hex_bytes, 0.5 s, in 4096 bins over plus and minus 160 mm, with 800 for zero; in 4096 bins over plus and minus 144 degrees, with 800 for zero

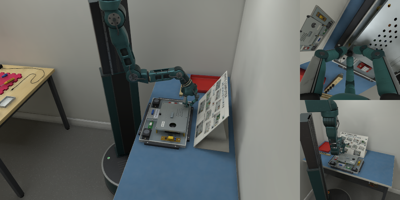R 200 973 1188, 0 100 0, -99 0 12, 18, tips 0 -17 152, 15 9 152, -15 9 153. Base. Camera 1043, -3 62 79, 100 5 0

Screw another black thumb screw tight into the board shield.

7F97FF8047FD7FC94AFFF8008717CB7647AE7AB8B279E7A5800800800
